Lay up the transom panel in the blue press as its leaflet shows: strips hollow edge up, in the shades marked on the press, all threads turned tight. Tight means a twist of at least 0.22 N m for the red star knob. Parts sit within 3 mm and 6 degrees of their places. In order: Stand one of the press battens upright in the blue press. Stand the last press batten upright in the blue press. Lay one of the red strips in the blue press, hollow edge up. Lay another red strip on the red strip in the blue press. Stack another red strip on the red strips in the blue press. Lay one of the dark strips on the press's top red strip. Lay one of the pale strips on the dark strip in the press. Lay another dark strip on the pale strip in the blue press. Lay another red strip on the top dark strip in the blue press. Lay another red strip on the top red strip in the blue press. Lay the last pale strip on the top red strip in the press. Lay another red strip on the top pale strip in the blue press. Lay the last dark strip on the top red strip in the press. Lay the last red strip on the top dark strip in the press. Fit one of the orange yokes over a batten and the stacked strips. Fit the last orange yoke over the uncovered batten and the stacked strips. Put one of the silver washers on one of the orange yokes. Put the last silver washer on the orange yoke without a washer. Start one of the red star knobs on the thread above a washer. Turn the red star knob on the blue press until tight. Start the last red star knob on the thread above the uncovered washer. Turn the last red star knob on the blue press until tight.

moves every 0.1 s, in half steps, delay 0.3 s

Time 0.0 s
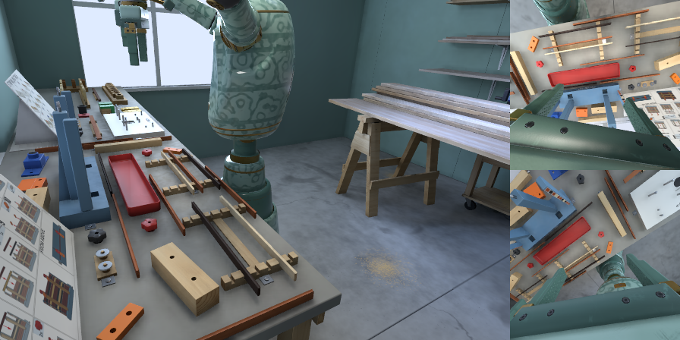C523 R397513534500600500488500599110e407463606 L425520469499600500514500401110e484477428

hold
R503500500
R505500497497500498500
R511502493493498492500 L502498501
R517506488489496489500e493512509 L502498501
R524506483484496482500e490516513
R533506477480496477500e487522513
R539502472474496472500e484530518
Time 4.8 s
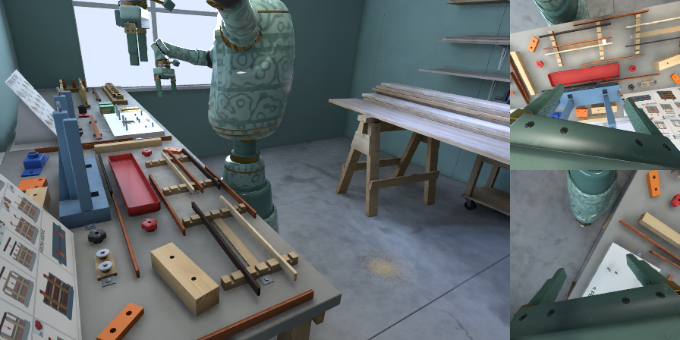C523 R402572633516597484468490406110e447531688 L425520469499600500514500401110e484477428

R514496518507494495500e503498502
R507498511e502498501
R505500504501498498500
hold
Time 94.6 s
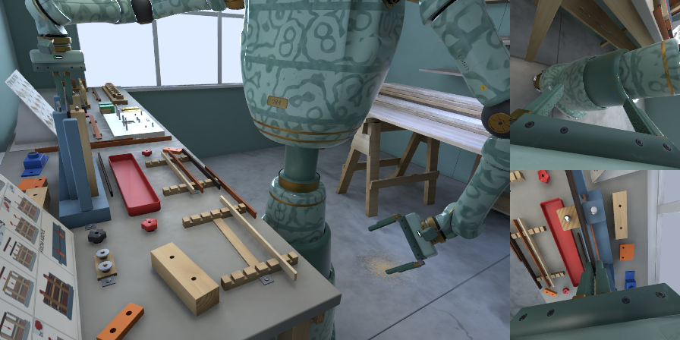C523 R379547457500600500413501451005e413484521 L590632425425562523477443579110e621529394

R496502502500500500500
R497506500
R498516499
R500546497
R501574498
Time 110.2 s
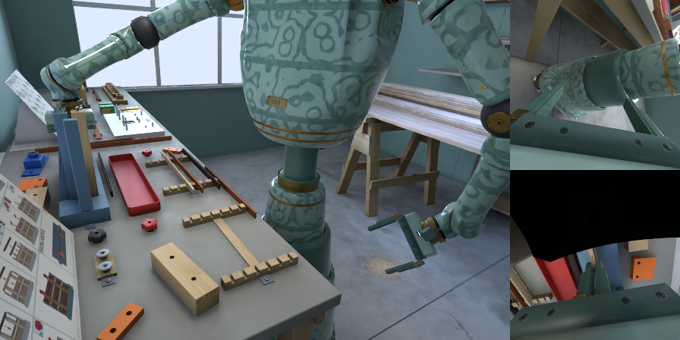C523 R380585457500600500413500451005e417502512 L590632425425562523477443579110e620529394

R500500500
hold
hold
hold
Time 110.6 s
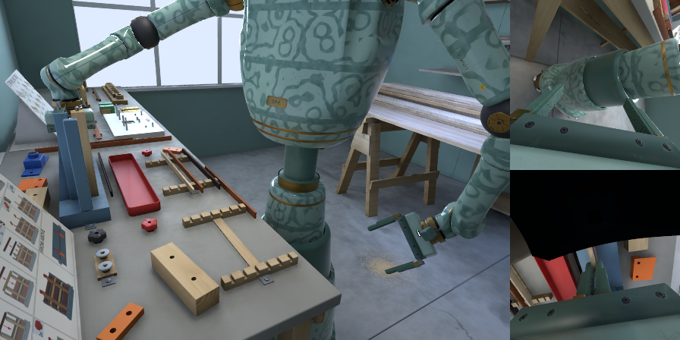C523 R380584457500600500413500451005e417502512 L590632425425562523477443579110e620529394

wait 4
R500500500500500500513
hold
hold
hold
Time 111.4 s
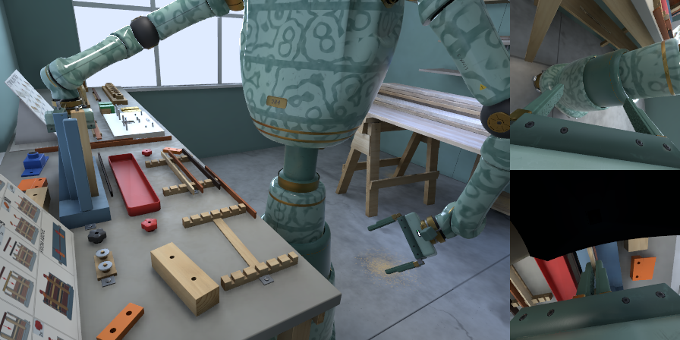C523 R380584457500600500413500451005e417502512 L590632425425562523477443579110e620529394

hold
hold
R500496500502500501500
R502490501
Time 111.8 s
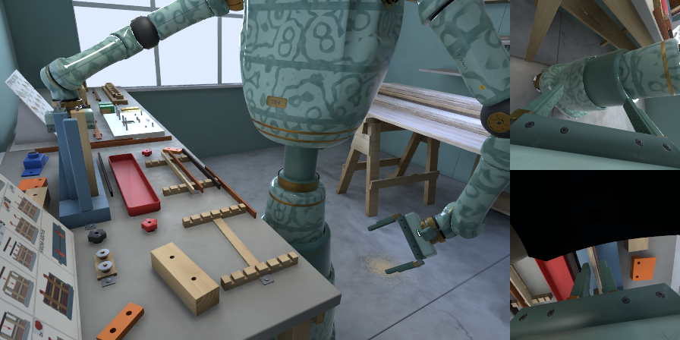C523 R380585457500600500413500451018e417502512 L590632425425562523477443579110e620529394

R506474505
R515460510500500500522
R537458521498500499500
R561466535
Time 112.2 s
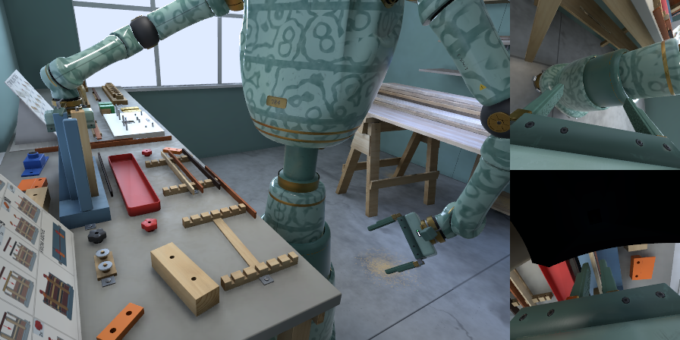C523 R380584457500600500413500451018e417501513 L590632425425562523477443579110e620529394

R582476541
R596484537
R603496517
R606506494
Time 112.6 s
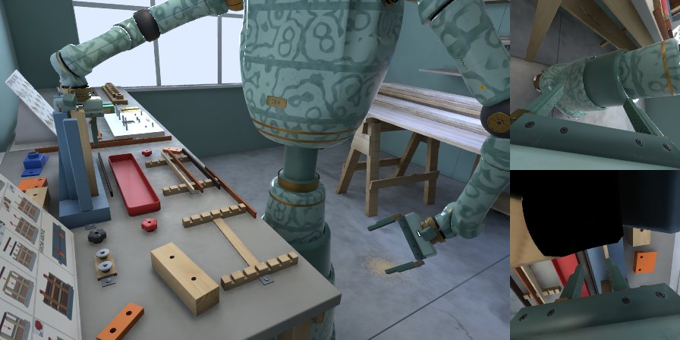C523 R387576461500600500413500451040e416496522 L590632425425562523477443579110e620529394

R607512477
R609514468
R608514465
R608514465
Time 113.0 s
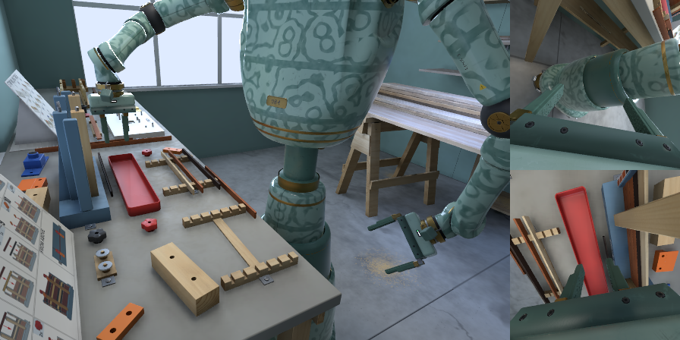C523 R408574465499600500413499451040e418492531 L590632425425562523477443579110e620529394

R607514464
R606514466
R606514466
R607514464
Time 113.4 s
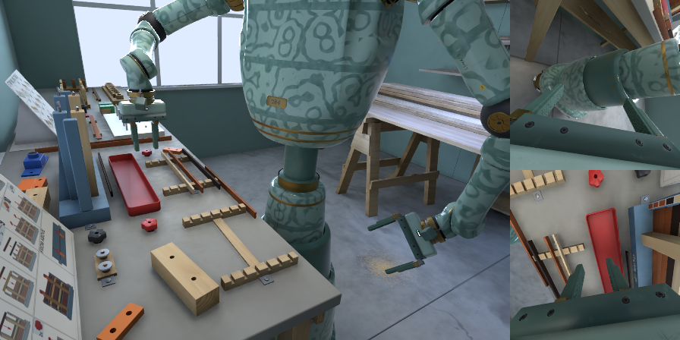C523 R431577458500600500413500451040e419499526 L590632425425562523477443579110e620529394

R606514466
R606514466
R599512468
R588510472
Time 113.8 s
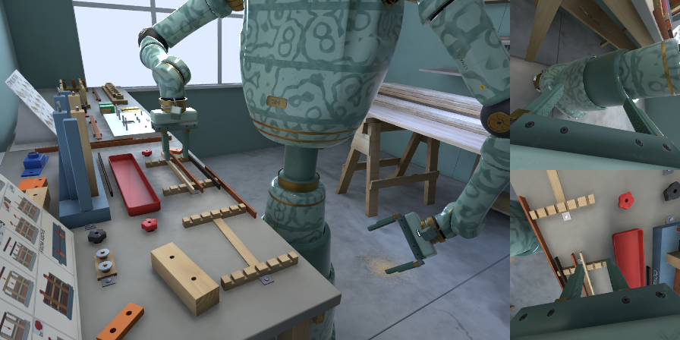C523 R453580451500600500413500451040e422511515 L590632425425562523477443579110e620529394

R560506481
R533504490
R512502497
R503500500
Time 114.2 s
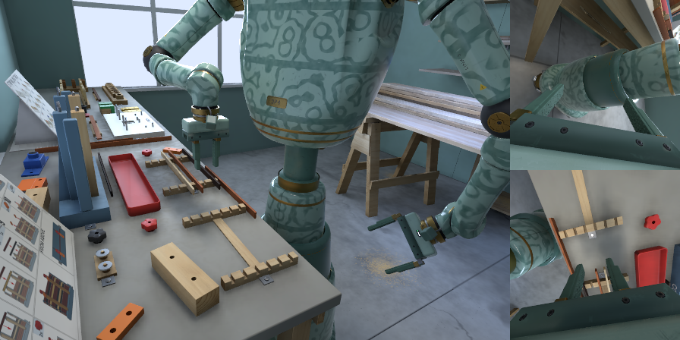C523 R473583444500600500413500451040e429522501 L590632425425562523477443579110e620529394

hold
hold
R500500500502500501500 B499499500
B496495500
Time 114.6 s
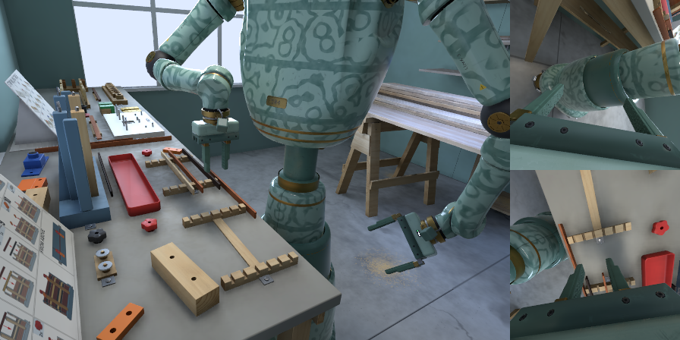C523 R478584443500600500413500451040e432524498 L590632425425562523477443579110e620529394

B493488500
B489482500
B485477500
B482472500
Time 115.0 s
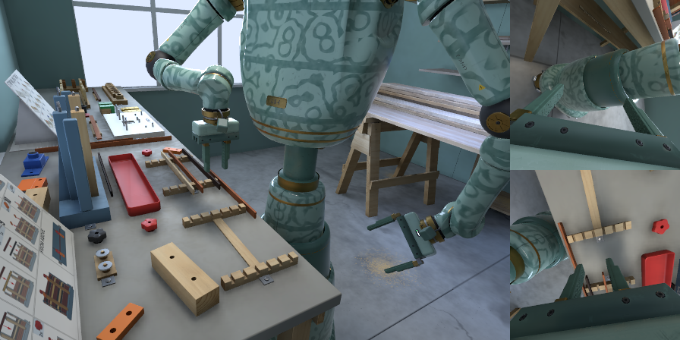C523 R478584444499600501413500451040e432524499 L589632426425562524477443579110e620529395

B480467500
B477464500
B476462500
B475461500
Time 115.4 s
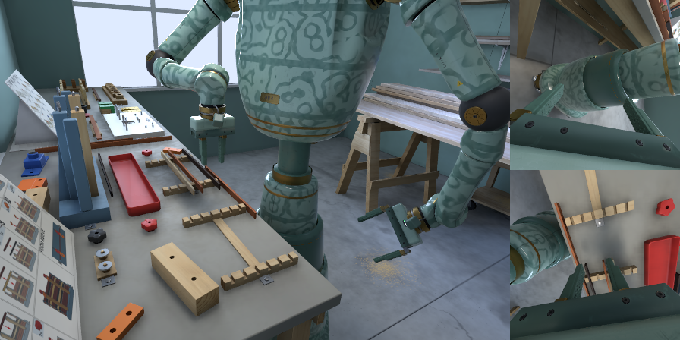C523 R474584456499600501413500451040e428524509 L586632438425562523477443579110e617529406

B475460500
B475461500
B476463500
B478467500
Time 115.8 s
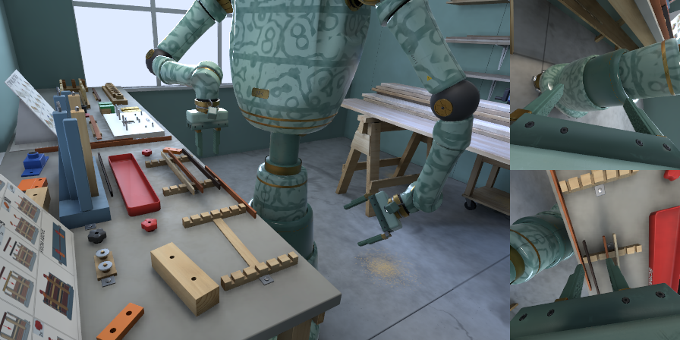C523 R468584475499600501413500451040e423524527 L580632456425562523477443579110e611529423

B481470500
B484475500
B487480500
B491486500
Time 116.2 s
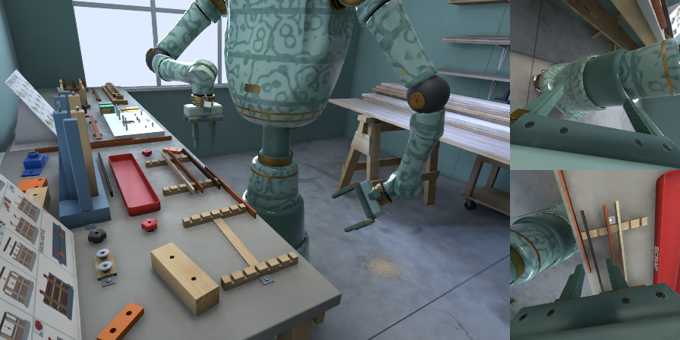C523 R463584492499600501413500451040e417524545 L574632474425562523477443579110e606529441

B495492500
hold
hold
hold
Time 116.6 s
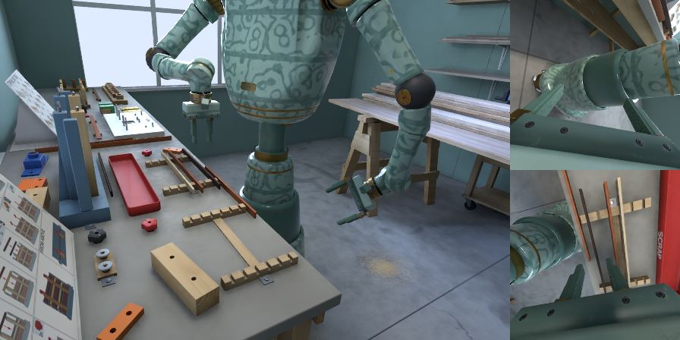C523 R460584501499600500413500451040e414524555 L572632482425562523477443579110e603529451

hold
hold
hold
hold
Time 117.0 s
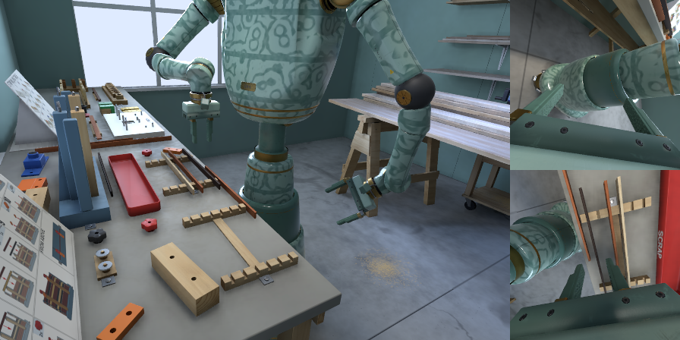C523 R460584501499600501413500451040e414524556 L572632482425562523477443579110e602529452

hold
hold
R499508502500500500475
R499520502
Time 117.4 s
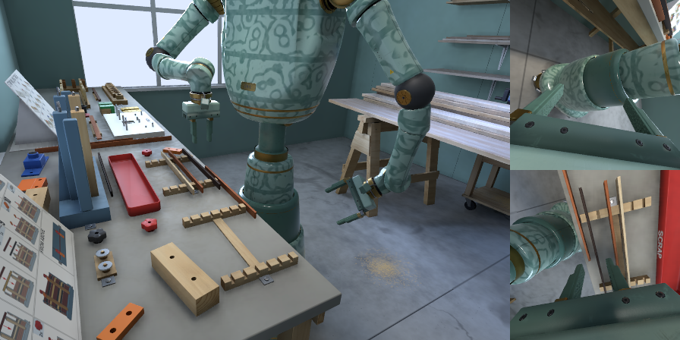C523 R460584501499600501413500451040e414524555 L572632482425562523477443579110e602529452

R498538503
R498556506
R497566508
R497566508498500499500
R496558505
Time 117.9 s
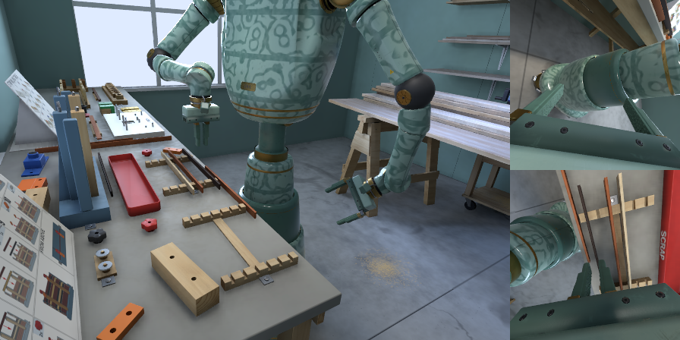C523 R459588501499600501413500451015e415526556 L572632482425562523477443579110e602529452

R498550503
R499542502
R500536500
R500526500
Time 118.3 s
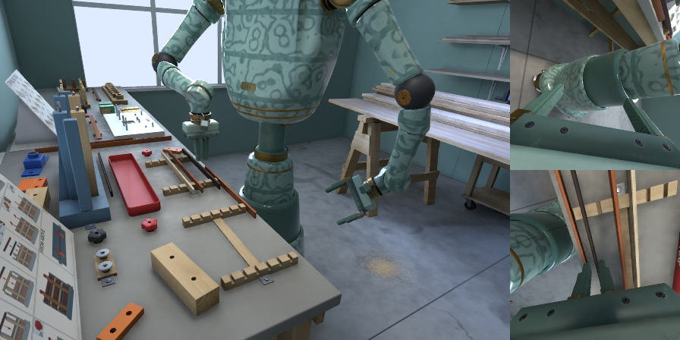C523 R459602502500600501413500451015e418529559 L572632482425562523477443579110e602529452

R500514500
hold
hold
hold
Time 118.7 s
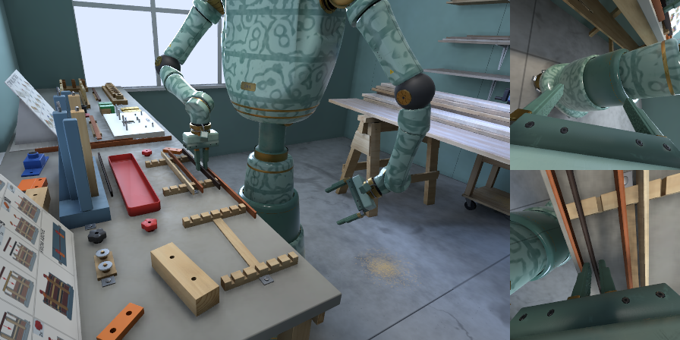C523 R459610502500600501413500451015e421531559 L572632482425562523477443579110e602529452

R499500502500500500485
hold
hold
hold
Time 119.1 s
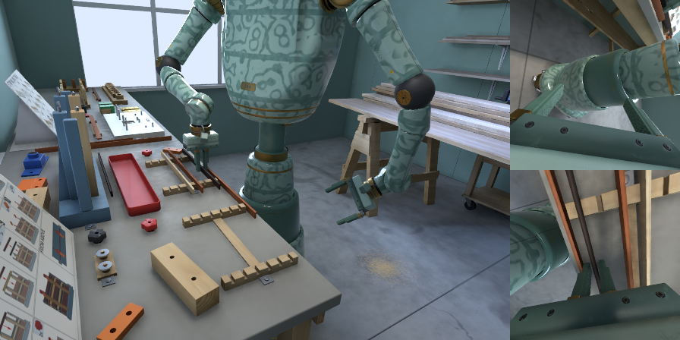C523 R459610502500600500413500451012e421531559 L572632482425562523477443579110e602529452

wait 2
R500494500
R500486500
R500468500
R498450499
R488438493
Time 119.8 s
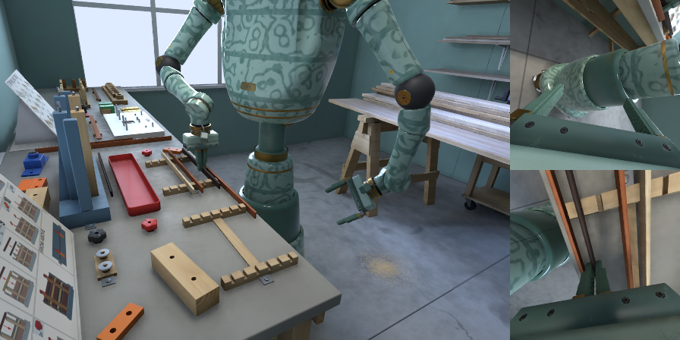C523 R459610502500600500413500451005e421531559 L572632482425562523477443579110e602529452

R474432485
R453430473
R436428465
R425428459
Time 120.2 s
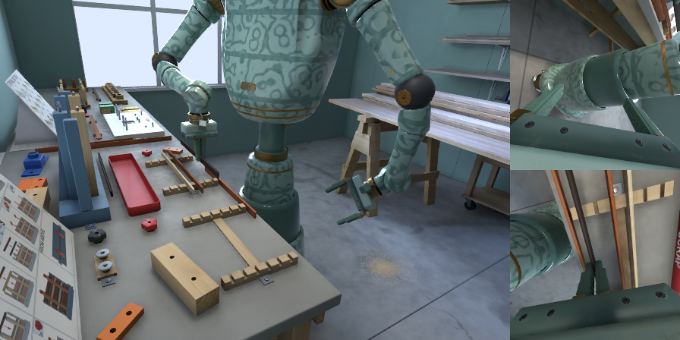C523 R457599502500600500413500451005e418528559 L572632482425562523477443579110e602529452

R424428458
R422430457
R422430457
R421430456
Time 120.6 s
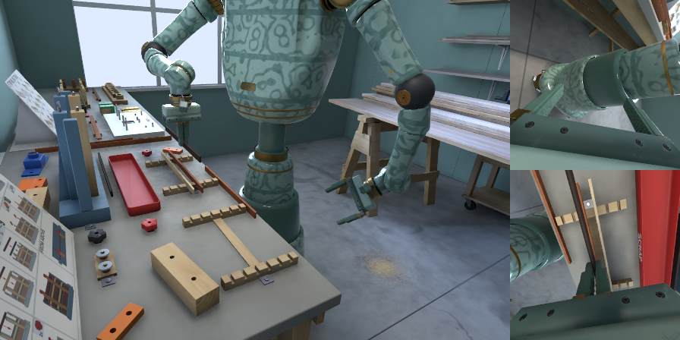C523 R443584494500600500413500451005e410520557 L572632482425562523477443579110e602529452

R423430455
R423430455
R422430454
R422430454
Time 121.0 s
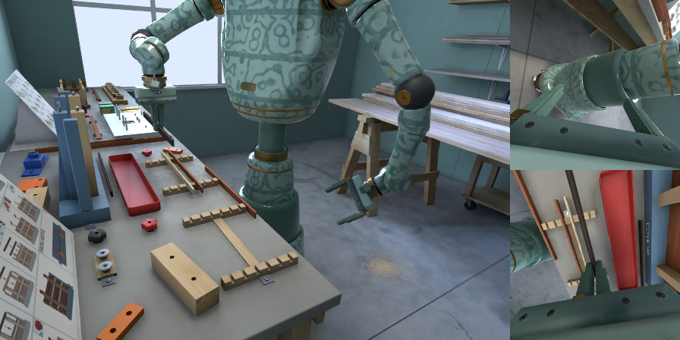C523 R427569485500600500413500451005e403510553 L572632482425562523477443579110e602529452

R423430455
R423430455
R422432454
R422436454
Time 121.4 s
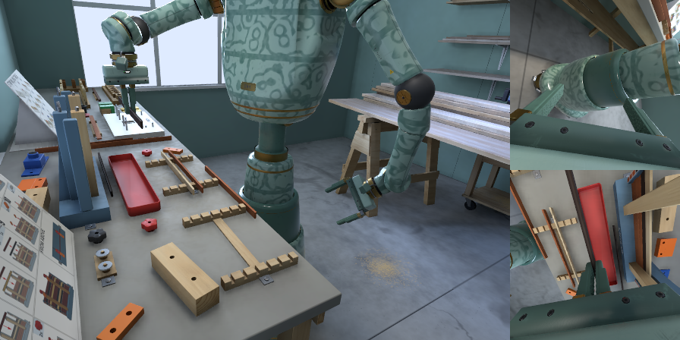C523 R411554475500600501413501451005e399501546 L572632482425562523477443579110e602529452

R419442454
R419464457
R422486464499502502500
R443512473494502501500
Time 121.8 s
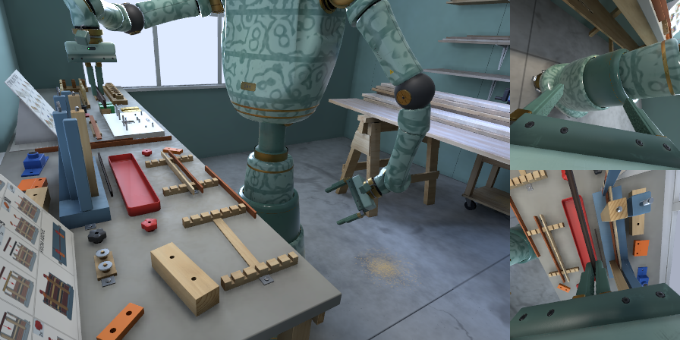C523 R394540465501600501413501451005e397492538 L572632482425562523477443579110e602529452

R466528481493500499500
R486536492494500501500
R498534499496500499500
R500526503
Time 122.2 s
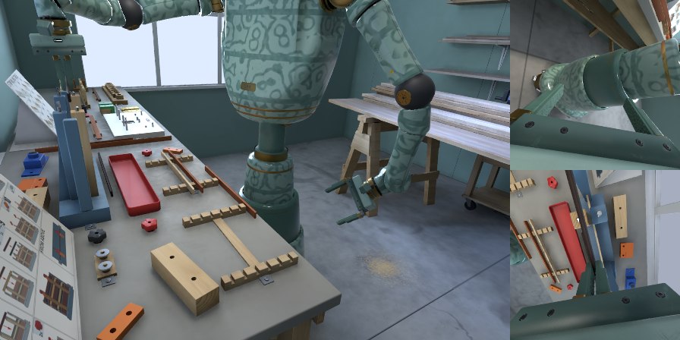C523 R380539457502600499413501451005e400489528 L572632482425562523477443579110e602529452

R498518506
R497516508502500501500
R497514508505500504500
R497514508505500504500
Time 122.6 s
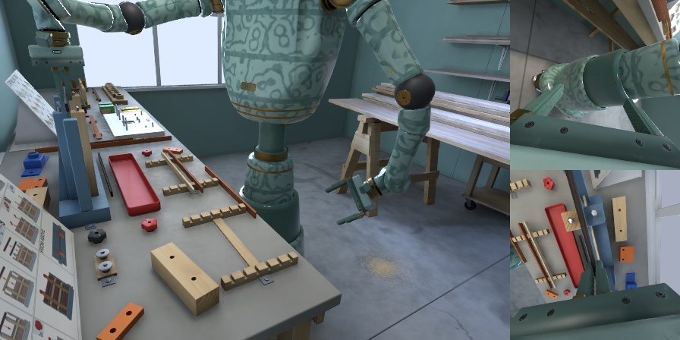C523 R379545457503600496413501451005e401492527 L572632482425562523477443579110e602529452

R497512508505500504500
R494508508
R494506508
R494504508502502501500
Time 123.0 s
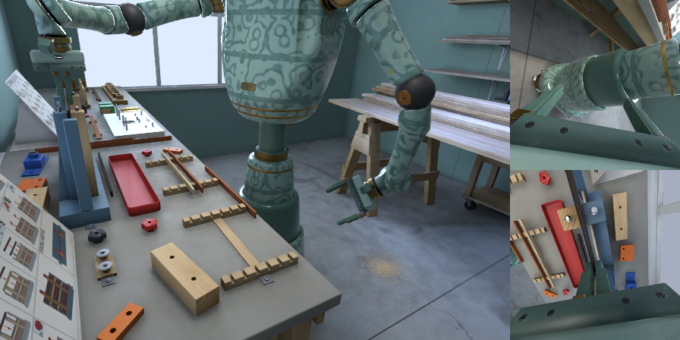C523 R379547457501600499413500451005e402493527 L572632482425562523477443579110e603529452

hold
hold
hold
R497500508
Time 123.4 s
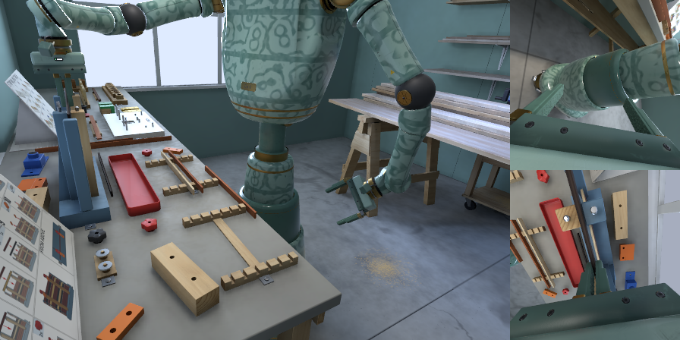C523 R379548457500600500413500451005e402493526 L572632482425562523477443579110e603529452

R498502506
R498508503
R500518500
R500546500500500500500
R500574500
R500590500
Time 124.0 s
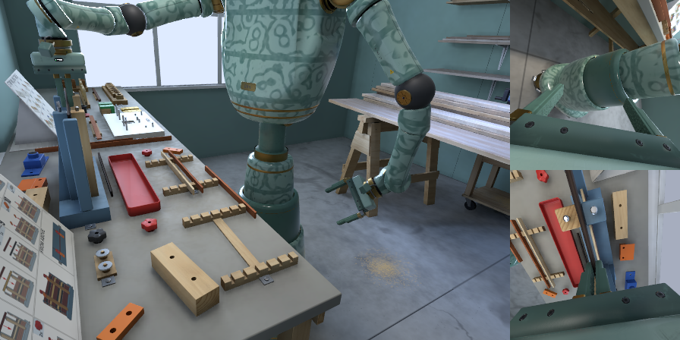C523 R379549457500600501413500451005e403493526 L572632482425562523477443579110e602529452

R502594501
R502588501
R500576500
R500552500
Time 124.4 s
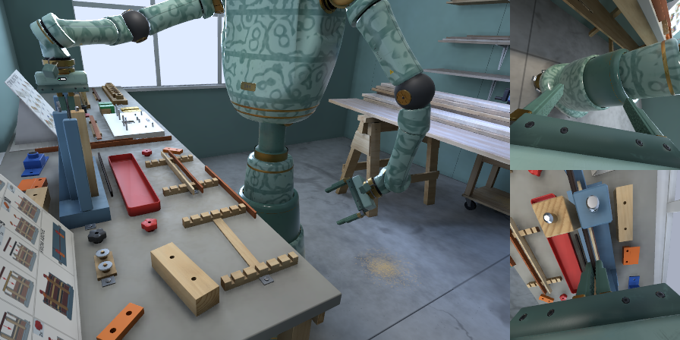C523 R379562457500600501413501451005e406499523 L572632482425562523477443579110e602529452

R500530500
R502518501
R502512501
hold
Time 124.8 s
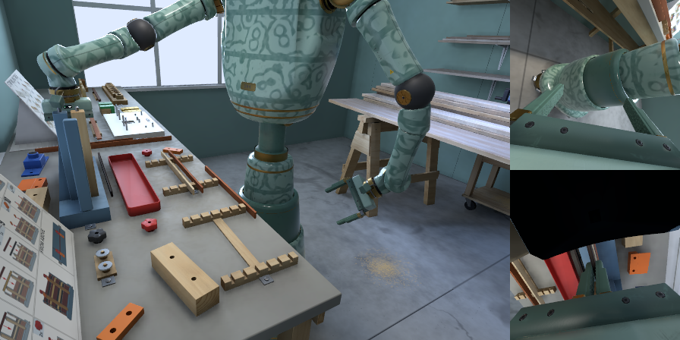C523 R379577457500600500413500451005e412504519 L572632482425562523477443579110e602529452

hold
hold
R500500500500500500500
hold
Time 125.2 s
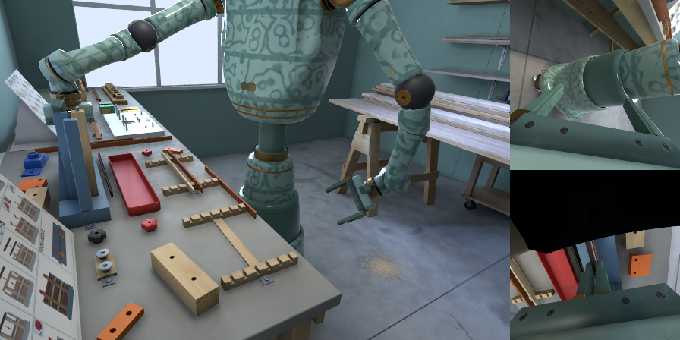C523 R379580457500600500413500451005e412505518 L572632482425562523477443579110e602529452

hold
hold
R500500500
hold
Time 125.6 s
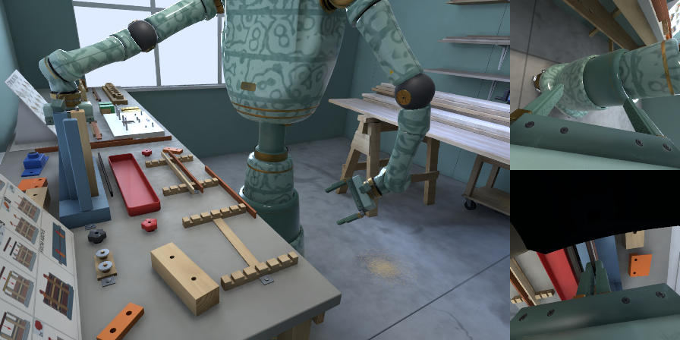C523 R379580457500600500413500451005e412505518 L572632482425562523477443579110e602529452

hold
hold
R500500500500500500513
hold
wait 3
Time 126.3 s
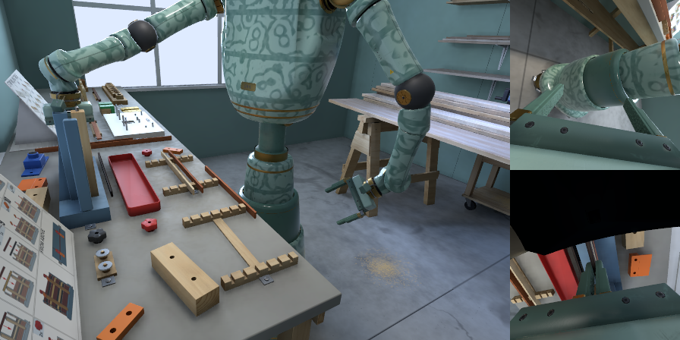C523 R379580457500600500413500451005e412505518 L572632482425562523477443579110e602529452

hold
hold
hold
R500496503
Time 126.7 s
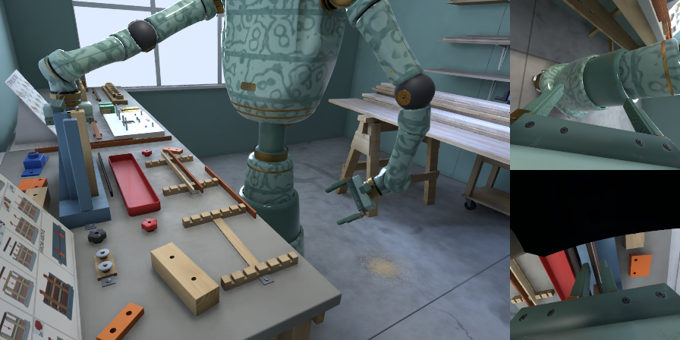C523 R379580457500600500413500451018e412505518 L572632482425562523477443579110e602529452

R500490503502500501500
R505474504
R513460505498500499522
R535458520
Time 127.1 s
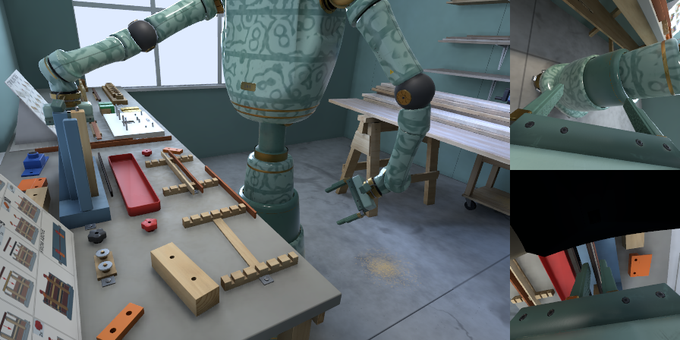C523 R379579457500600500413500451018e412505519 L572632482425562523477443579110e602529452

R560466534
R581476546
R592488552
R595502554
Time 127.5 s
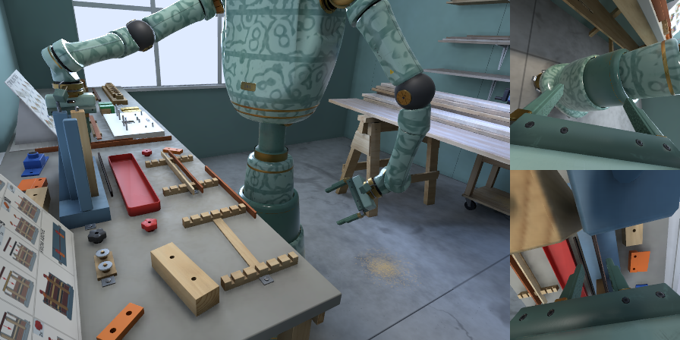C523 R383573459500600499413499451040e408505526 L572632482425562523477443579110e602529452

R593514553
R595522551
R596528552
R595530551
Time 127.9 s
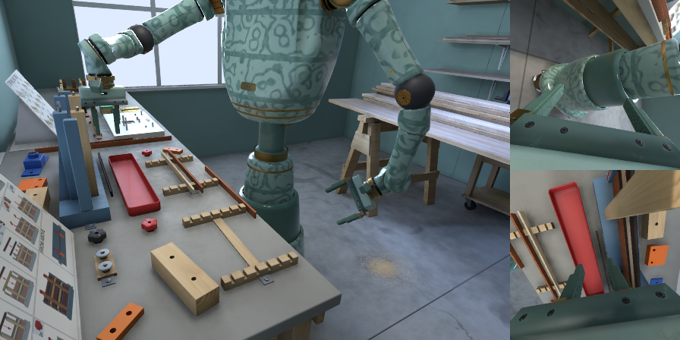C523 R400570469499600499413499451040e403508542 L572632482425562523477443579110e602529452

R595530551
R595530551503500500500
R593530550
R587526548
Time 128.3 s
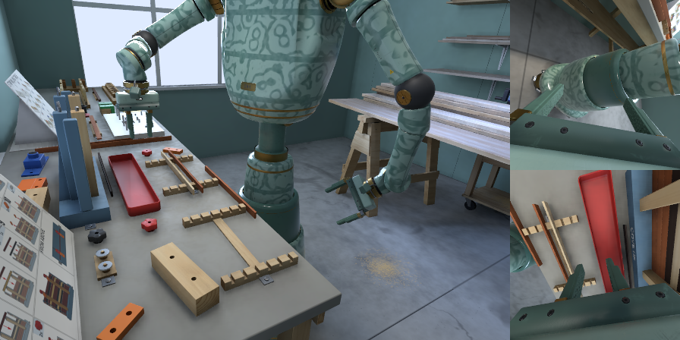C523 R420575480499600499413499451040e404512551 L572632482425562523477443579110e602529452

R576524542
R552516528
R529508515
hold
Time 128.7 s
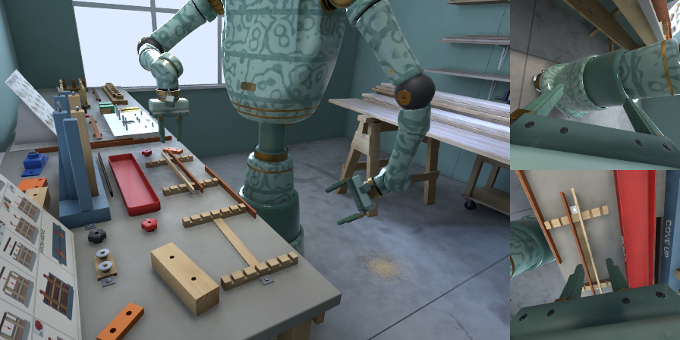C523 R439581491499600500413499451040e408518555 L572632482425562523477443579110e602529452

R503500502
hold
hold
hold
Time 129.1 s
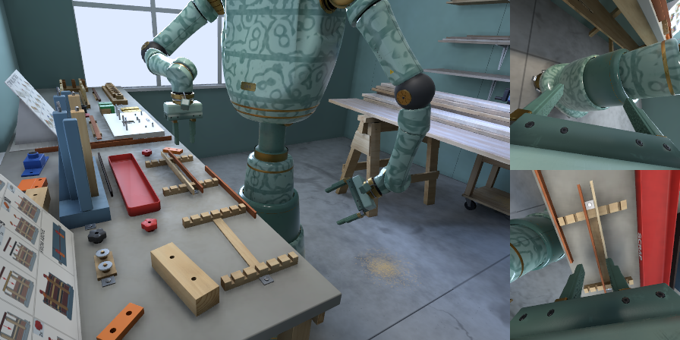C523 R447584495499600501413500451040e410520556 L572632482425562523477443579110e602529452

R500508500500500500478
R499520502
R499540502
R499556502
R499566502
R500568503
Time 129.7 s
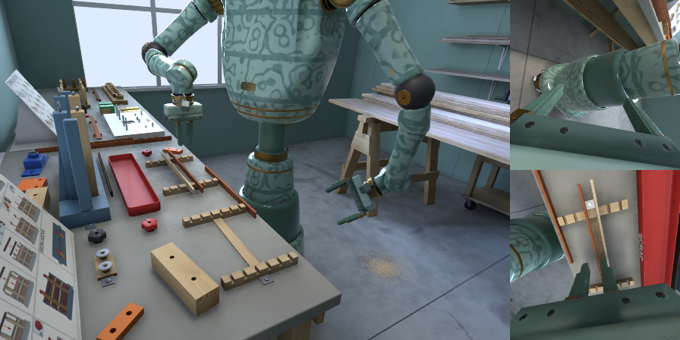C523 R447586495499600501413500451018e410521556 L572632482425562523477443579110e602529452

R500560503
R500550503
R500542500
R500534500
